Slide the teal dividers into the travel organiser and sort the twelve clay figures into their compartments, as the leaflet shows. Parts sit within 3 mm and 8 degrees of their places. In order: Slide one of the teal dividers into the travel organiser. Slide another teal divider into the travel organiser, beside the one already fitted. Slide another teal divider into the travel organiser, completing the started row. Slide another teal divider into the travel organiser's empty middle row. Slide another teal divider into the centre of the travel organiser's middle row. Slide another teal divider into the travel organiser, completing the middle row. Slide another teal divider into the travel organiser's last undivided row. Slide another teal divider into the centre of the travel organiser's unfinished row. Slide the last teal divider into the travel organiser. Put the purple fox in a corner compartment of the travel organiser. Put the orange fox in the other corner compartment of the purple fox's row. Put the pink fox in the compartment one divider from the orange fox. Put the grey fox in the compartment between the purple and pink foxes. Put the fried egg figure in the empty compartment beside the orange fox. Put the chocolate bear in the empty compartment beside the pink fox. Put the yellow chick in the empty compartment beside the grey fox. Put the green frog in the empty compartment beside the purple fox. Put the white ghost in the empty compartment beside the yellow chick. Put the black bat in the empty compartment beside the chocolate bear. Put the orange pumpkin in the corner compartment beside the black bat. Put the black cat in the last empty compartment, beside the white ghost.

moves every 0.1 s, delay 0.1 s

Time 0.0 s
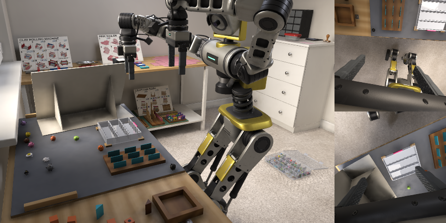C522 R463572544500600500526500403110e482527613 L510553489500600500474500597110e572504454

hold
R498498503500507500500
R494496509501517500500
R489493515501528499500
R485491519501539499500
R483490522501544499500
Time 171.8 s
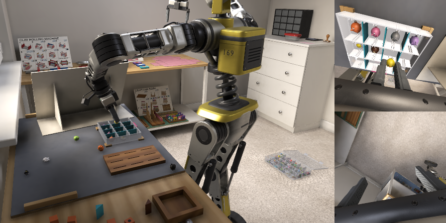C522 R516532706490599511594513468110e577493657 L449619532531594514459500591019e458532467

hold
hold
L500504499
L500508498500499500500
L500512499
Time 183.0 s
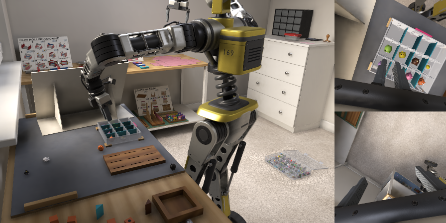C522 R516532706490599510594513468110e577493657 L436618530519597518569500428030e460531465

L465501452494460503500
L465501451494459502500
L465501451494460502500
L466500451493460501500e506499493
L466500450493460500500
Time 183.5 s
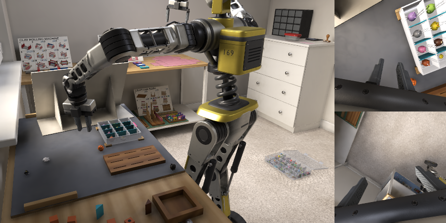C522 R516532706490599511594513468110e577493657 L417619503501599514600500497030e467528459

L467501450494460499500
L468501452494460498500
L470501455494463497500
L476503463495470498500
L484506473497479498500
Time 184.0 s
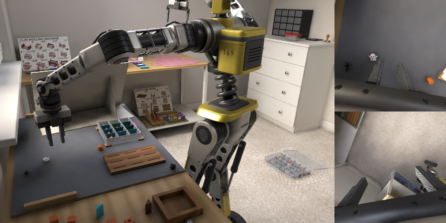C522 R516532706490599511594513468110e577493657 L399619476499600502575500566030e462530463

L491510485498488499500
L496513494499495500500
L499509498
hold
L500500500500500500500
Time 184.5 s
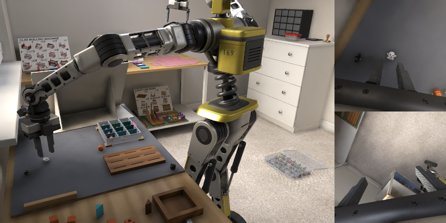C522 R516532706490599511594513468110e577493657 L396624470500600500563500577030e459533467

hold
hold
L500508500500505500500
L501515500500508500500
L500515500500506500500
L500510500
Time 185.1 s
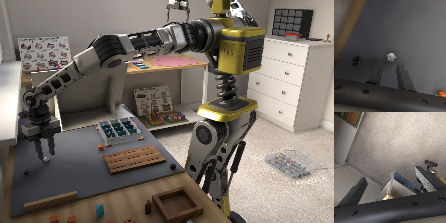C522 R516532706490599511594513468110e577493657 L396628470500600500569500573030e457535469

L500506499
L500504500
hold
L500501500500500500484
hold
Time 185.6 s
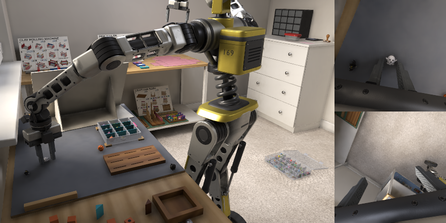C522 R516532706490599511594513468110e577493657 L396631470500600500570500572025e456536470

hold
hold
L500499500
L500493500
L500484500
L500476500
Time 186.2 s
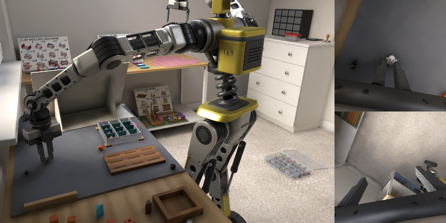C522 R516532706490599511594513468110e577493657 L396627470500600500570500572017e457534468

L501472501500499500500
L505476505499497499500
L511483510498494498500
L521491521498489497500
L531498530497484495500
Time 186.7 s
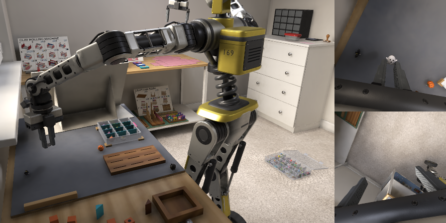C522 R516532706490599511594513468110e577493657 L401616475502600498562500578017e463529462

L538501536496481493500
L541500541496478493500
L543500542497477492500e500502499
L543500542498478492500e498503501
L543500544498478492500e495503503
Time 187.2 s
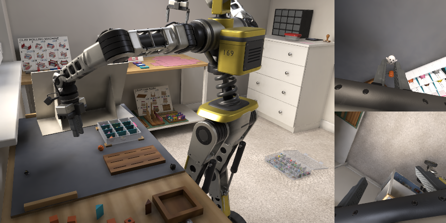C522 R516532706490599510594513468110e577493657 L423616498517598495527500596017e464529461

L544500544499477491500e493503506
L543501544500477491500e494504506
L543500544501477491500
L543500545501477491500
L541500544501478492500
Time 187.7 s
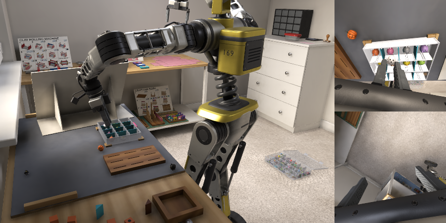C522 R516532706490599511594513468110e577493657 L447616523533594505484500599017e461531464

L536500539502480493500
L531501533503483494500
L519506521502489496500
L509509510501495498500
L503506503
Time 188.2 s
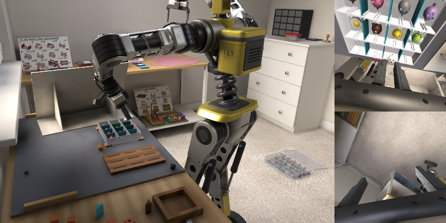C522 R516532706490599511594513468110e577493657 L461618538538591517459500591017e458533468

L500502500
L500501500500500500500
hold
hold
L498503499500499500500
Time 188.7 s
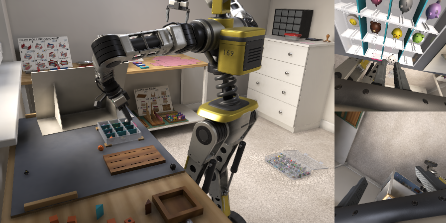C522 R516532706490599511594513468110e577493657 L461619538539591517459500591017e457533468

L497507498500497500500
L498512499
L500515500
L501514500
L501511500
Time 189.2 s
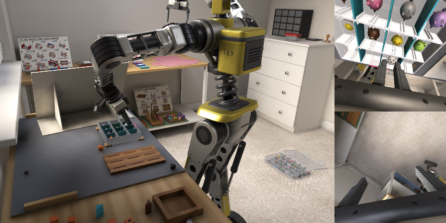C522 R516532706490599511594513468110e577493657 L461625537538591518456500590017e456535470

L500507500
L500504500
hold
hold
L500500500500500500510
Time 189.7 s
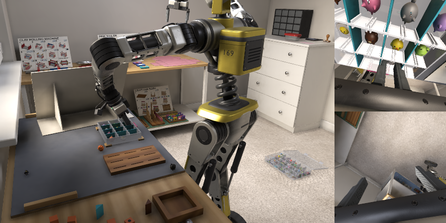C522 R516532706490599511594513468110e577493657 L461627537538591518457500590017e456536471

L500500500500500500503
hold
hold
hold
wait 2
L499498500
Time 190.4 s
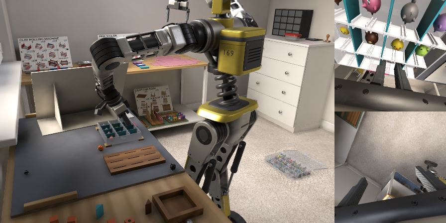C522 R516532706490599511594513468110e577493657 L461628537538591518456500590020e456536471

L499497499
hold
hold
L499500500500500500497
hold
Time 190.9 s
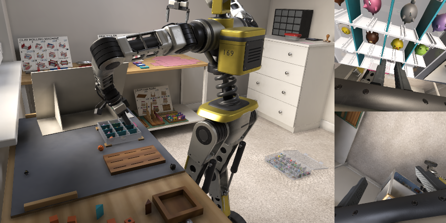C522 R516532706490599511594513468110e577493657 L460627537538591518457500590020e456536470

hold
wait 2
L500492500
L500482500
L499467500
L499455499
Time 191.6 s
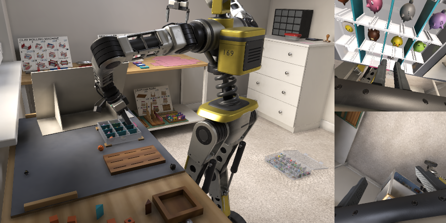C522 R516532706490599511594513468110e577493657 L460623537538591518456500590017e457534469

L500446499
L500442500500500499509
L500442500e511496489
L501447500e507499492
L501461500e503500495
